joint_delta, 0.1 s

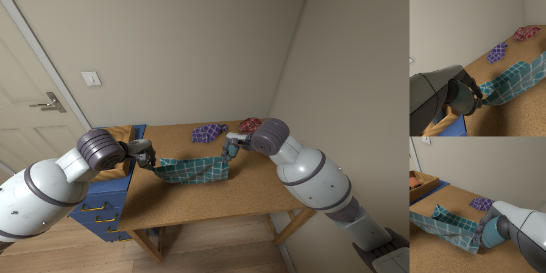R joints 38 40 -24 130 39 -87 51, 585 -140 1005, -3 29 -96, 100 3 -3, 0, tips 20 51 153, 30 63 155, 6 60 154. L joints 46 50 -36 132 37 -84 50, 581 176 1003, 1 -8 -100, -99 11 -2, 0, tips 22 -52 151, 30 -70 154, 6 -64 151. Torso joints 524. Base. Head -6 41. Camera 166 -8 1506, 75 -8 -66, -10 -99 0

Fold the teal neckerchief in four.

R476509503520509488513500t504527489i499481492m501493496 L480511502518516489513500t502482492i499517493m500500500 B500500500
